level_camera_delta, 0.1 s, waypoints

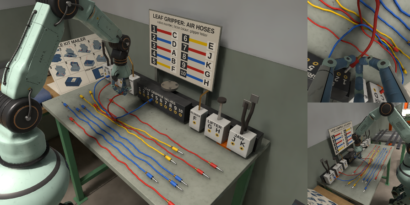R -157 631 1070, -2 100 -2, -75 0 67, 7, tips 0 -16 145, 7 5 143, -7 5 143. Base. Camera 752, 0 54 84, 100 0 0

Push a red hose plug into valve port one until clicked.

R520548553500493500493t500522487i492483490m503486495 B500500500
